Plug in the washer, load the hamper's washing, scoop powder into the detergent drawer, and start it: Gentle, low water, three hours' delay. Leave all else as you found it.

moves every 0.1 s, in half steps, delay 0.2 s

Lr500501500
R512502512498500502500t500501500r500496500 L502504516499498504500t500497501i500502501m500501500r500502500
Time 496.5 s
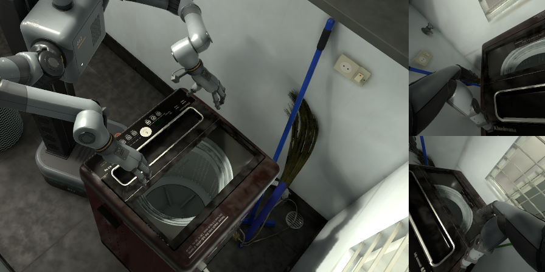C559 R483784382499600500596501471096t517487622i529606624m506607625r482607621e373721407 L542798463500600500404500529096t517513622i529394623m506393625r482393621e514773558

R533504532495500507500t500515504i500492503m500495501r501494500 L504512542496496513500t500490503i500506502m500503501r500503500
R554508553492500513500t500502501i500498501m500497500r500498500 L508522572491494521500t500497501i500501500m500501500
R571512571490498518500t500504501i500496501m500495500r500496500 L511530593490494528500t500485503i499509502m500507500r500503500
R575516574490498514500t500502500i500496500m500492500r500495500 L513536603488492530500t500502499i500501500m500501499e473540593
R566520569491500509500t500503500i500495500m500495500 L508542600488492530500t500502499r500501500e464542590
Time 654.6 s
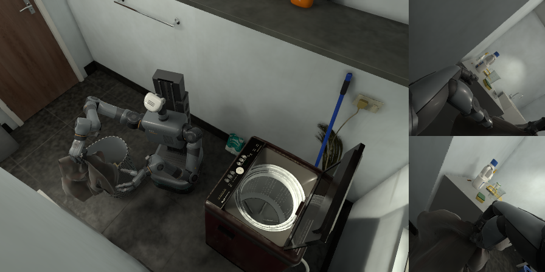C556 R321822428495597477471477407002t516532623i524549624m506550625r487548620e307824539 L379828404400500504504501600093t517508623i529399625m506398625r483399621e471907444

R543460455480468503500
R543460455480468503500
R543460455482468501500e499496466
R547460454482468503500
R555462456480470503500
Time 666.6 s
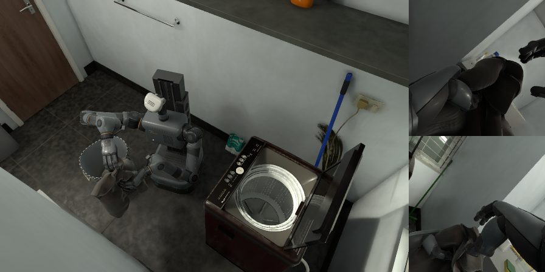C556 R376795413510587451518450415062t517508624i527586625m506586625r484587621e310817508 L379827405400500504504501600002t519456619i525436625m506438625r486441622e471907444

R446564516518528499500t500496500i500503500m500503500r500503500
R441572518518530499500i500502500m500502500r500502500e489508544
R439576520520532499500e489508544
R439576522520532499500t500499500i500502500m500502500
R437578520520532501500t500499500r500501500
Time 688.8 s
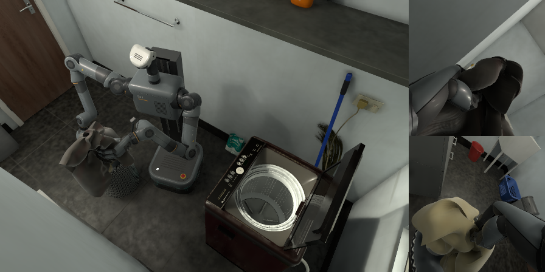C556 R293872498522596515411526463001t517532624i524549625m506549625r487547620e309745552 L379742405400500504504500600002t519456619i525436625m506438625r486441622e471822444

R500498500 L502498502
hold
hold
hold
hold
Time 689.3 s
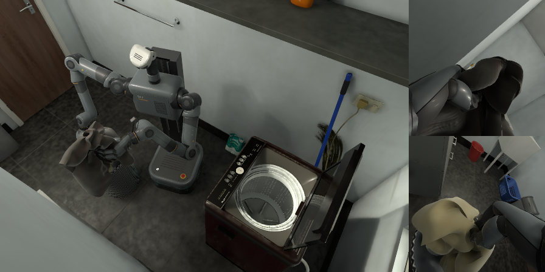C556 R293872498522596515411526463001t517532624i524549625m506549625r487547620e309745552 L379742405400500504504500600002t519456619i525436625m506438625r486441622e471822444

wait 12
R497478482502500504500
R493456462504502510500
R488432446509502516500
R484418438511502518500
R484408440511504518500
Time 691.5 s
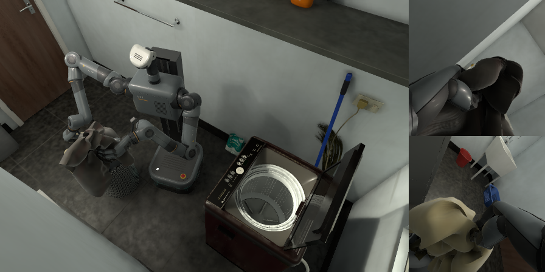C556 R287839478502596526406511468000t517532624i524549625m506549625r487547620e310742552 L379742405400500504504500600002t519456619i525436625m506438625r486441622e471822444

R501398460502498512500
R505398462500496510500 L502496500
R509398462498494510500 L512482496494496496500
R513398462494492512500 L526464489486490490500
R517400459490490512500 L537448483479486485500
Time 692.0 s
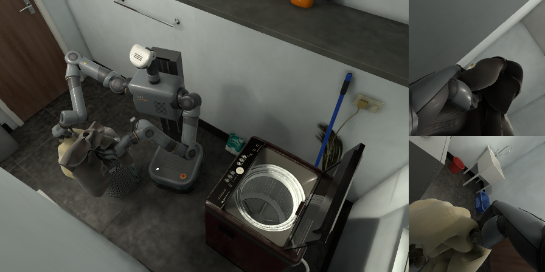C556 R287811467491596528406502465000t517532624i524550625m506549625r487547620e310741551 L380741404400501503503502600002t519456619i525436625m506438625r486441622e471821443

R519400457488488510500 L543436481477484483500
R521402455484486511500 L545432480475482481500
R523404455482484511500 L545432480473480481500
R524406453480482513500 L547430482473480481500i498528488e527432459
R526408453478482513500 L547430482475482481500
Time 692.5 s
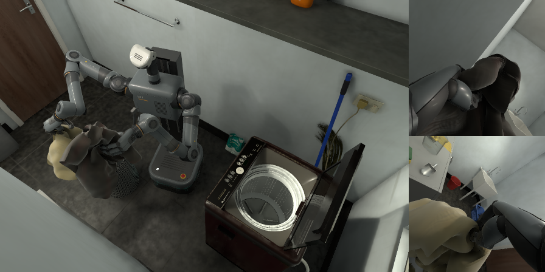C556 R291785454479597514412487455000t517532624i524550625m506549625r487547620e310740550 L391726399402516486490524597002t519455619i525436625m506438625r486441622e475806431

R532408453474480513500 L547430482475482481500
R536410453474478513500 L547432482475482481500t503472484r500504499
R538412453474478513500 L548432484475480481500
R543414455474478513500 L548432484475480479500m500515494
R547416454472478513500 L548430484475480479500
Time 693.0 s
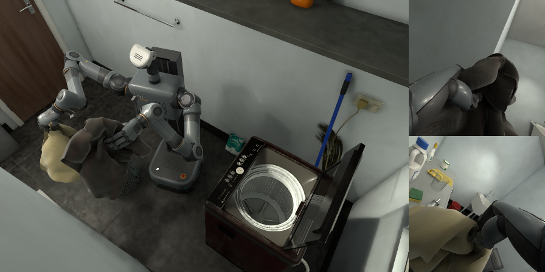C556 R300761440467594488424466445000t517532624i524550625m506549625r487547620e309740547 L404708393411528464481548586002t519455619i525436625m506438625r486442622e482789423

R549418456472476511500 L548430484475480481500t503471483e534432491
R553418458474476511500 L548430486475482481500m500516493e532436495
R557418462474476511500 L548432488477482479500
R559420464474476511500 L546434488477482481500i498529487r500504499
R559420466474474509500 L544438489477482483500
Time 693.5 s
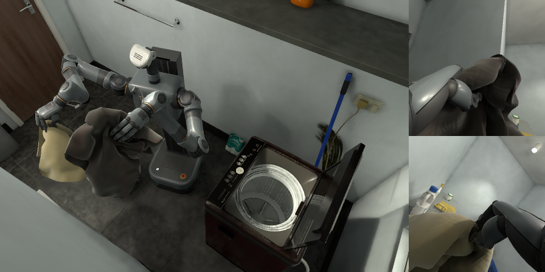C556 R313738427464584459441445441000t517532624i524550625m506549625r487547620e307740541 L417690389425534443478569569002t519455619i525436625m506438626r486442622e489771421

R561420468474474509500e497494474 L538448491481484485500
R563420470474476509500e499490470 L532458493486488486500
R563418474476476509500 L518474495490492492500
R561420476478474507500
R561420478478476507500
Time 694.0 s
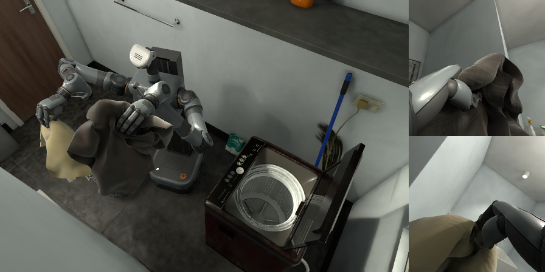C556 R330716418469569434460428444000t517532624i524550625m506549625r487547620e306739532 L426677386438534429480581555001t519455619i525436625m506438626r487442622e494762421

R561418480476476507500
R561416480476476507500
R561416482478478505500
R562416484478478505500
R561416482480478505500e512486450
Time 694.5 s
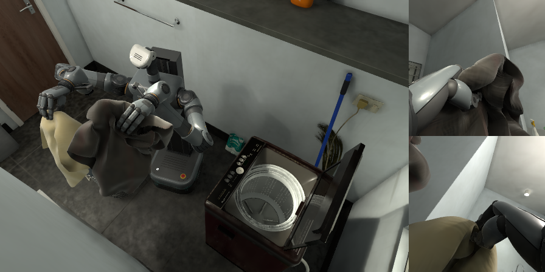C556 R346694411482552417475416452000t517532624i524550625m506549625r487547620e306737519 L426677386438533429480581555001t519455619i525436625m506438626r487443622e494762421

R560418484480480505500e516482449
R556424484482482505500
R550436486484486505500 L502498502
R540450489488488502500
R524472495
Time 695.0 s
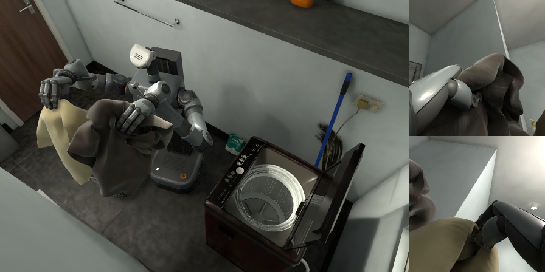C556 R362673406495538408487408463000t517532624i524550625m506549625r487547620e311733505 L426677385438533429480581555001t519455619i525436625m506438626r487443622e494762421

R508490500496498500500
hold
hold
hold
hold
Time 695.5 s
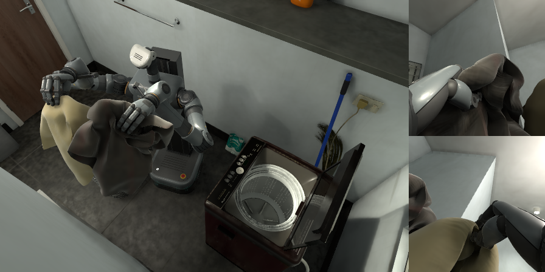C556 R365669405498535406488407465000t517532624i524550625m506549625r487547620e312732502 L426677386438533429480581555001t519455619i525436625m506438626r487443622e494762421

hold
hold
hold
hold
hold
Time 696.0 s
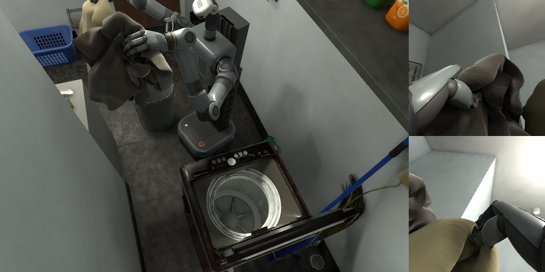C561 R399649481443535426470407479000t517532624i524550625m506549625r487547620e414712590 L437657429408533479517581556001t519455619i525436625m506438626r487443622e513741418

hold
hold
hold
hold
hold
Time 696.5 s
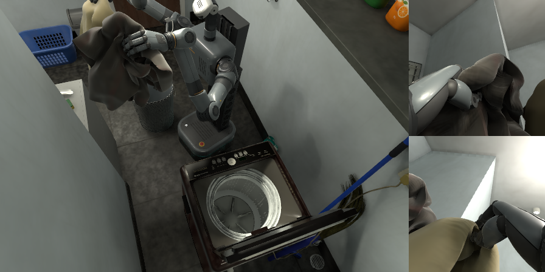C561 R399649481443535426470407479000t517532624i524550625m506549625r487547620e414712591 L437657429408533479517581556001t519455619i525436625m506438626r487443622e513741418

hold
hold
hold
hold
hold
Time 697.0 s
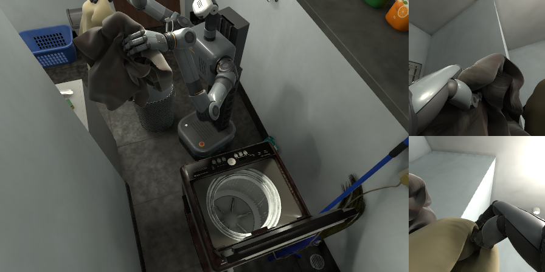C561 R399649481443535426470407479000t517532624i524550625m506549625r487547620e414712590 L437657429408533479517581556001t519455619i525436625m506438626r487443622e513741418

hold
hold
hold
hold
hold
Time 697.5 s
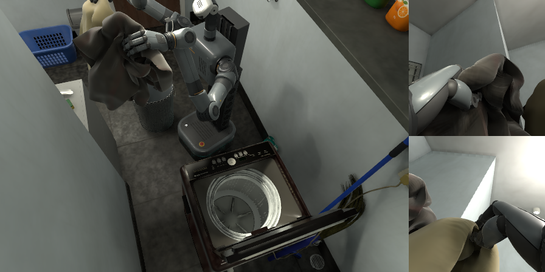C561 R399649481443535426470407479000t517532624i524550625m506549625r487547620e414712590 L437657429408533479517581556001t519455619i525436625m506438626r487443622e513741418

hold
hold
hold
hold
hold
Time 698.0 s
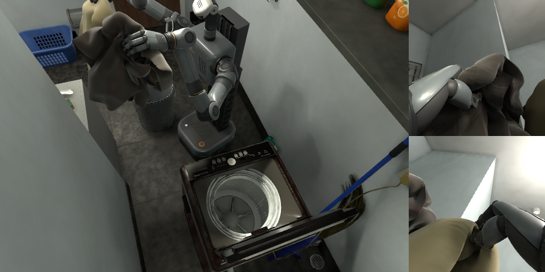C561 R399649481443535426470407479000t517532624i524550625m506549625r487547620e414712590 L437657429408533479517581556001t519455619i525436625m506438626r487443622e513741418

hold
hold
hold
hold
hold
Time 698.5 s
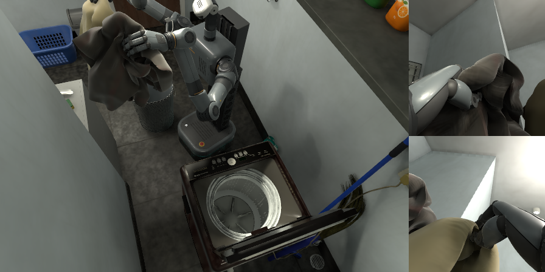C561 R399649481443535426470407479000t517532624i524550625m506549625r487547620e414712590 L437657429408533479517581556001t519455619i525436625m506438626r487443622e513741418

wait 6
B500500501
B502500509
B506500523
B510500539
R501500492 L502502493 B513501553
L504502489 B515501563
R505500493 B517501569
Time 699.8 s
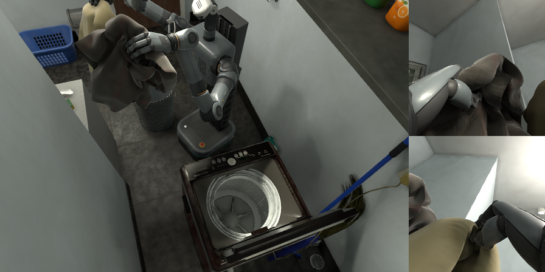C561 R402649470449535422472407477000t517532624i524550625m506549625r487547620e407712577 L443657422410533472512581557001t519455619i525436625m506438626r487442623e522741415

R506498498498498501500 B519501573
B519501574
R500498503500500500500 B518501572
R501498502 B517501566
B515501557
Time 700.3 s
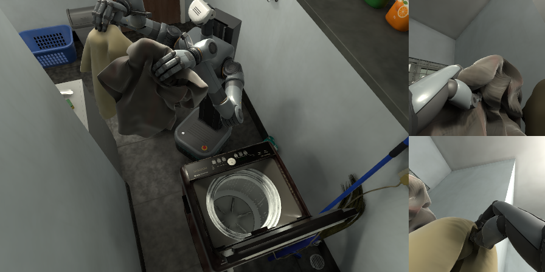C561 R418649433471535411479407471000t517532624i524550625m506549625r487547620e395712537 L471657396420533450497581558001t519455619i525436625m506438626r487442623e549742411

B511501545
Lr501510496 B507501530
R497498510 L497496510 B504500515
R496498511 L495496509r501509496 B503500506
L493498508500500500500r501507497 B506500510
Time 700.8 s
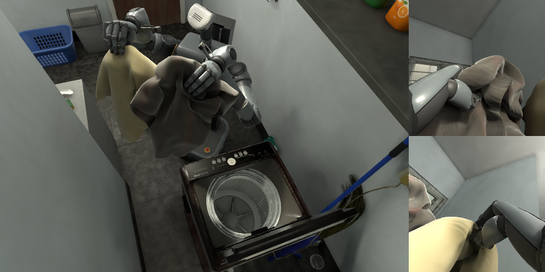C561 R435649411487535407484407467000t517532624i524550625m506549625r487546620e393712514 L493657384430533437487581557001t519455619i525436625m506439626r487444622e564741413

B511501523
L502502493 B518501537
R507502487 L508504488 B523501547
B528502555
L503500498 B532502563
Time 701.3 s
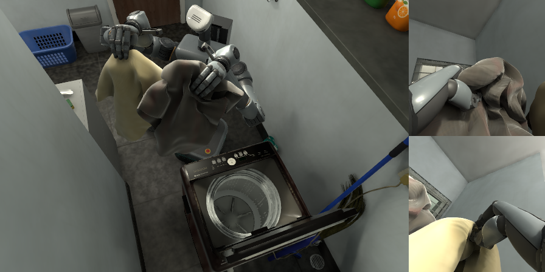C561 R441649401495535406487407466000t517532624i524550625m506549625r487547620e392712496 L501657379435533431483581556001t519456619i525436625m506439626r487444622e572741411

B535503569
L503498500 B538503573
R504500499 B539503576
B540503576
L504500502 B539503578
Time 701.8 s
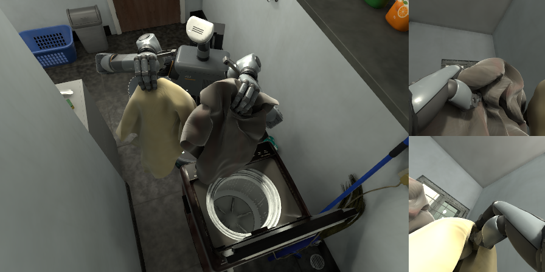C561 R471649368518535408496407464000t517532624i524550625m506549625r487546620e400712446 L534657362455533417469581550001t519456619i525436625m506439626r487444622e595741412

B538503576
B536503571
B533503565
B529502557
B525502547
